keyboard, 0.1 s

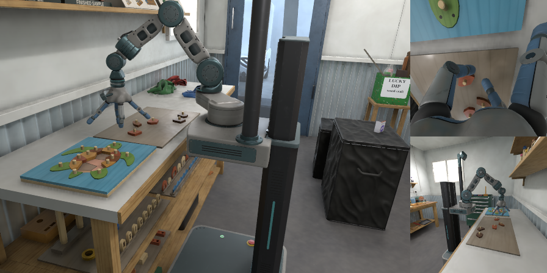R -356 436 1256, -1 100 0, -41 0 91, 26, tips 0 -22 158, 124 0 138, 0 23 158, -124 0 138. Base. Camera 1309, 1 36 93, 100 -3 0

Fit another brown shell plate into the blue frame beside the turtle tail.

> d5 f1 w23 e1 x1
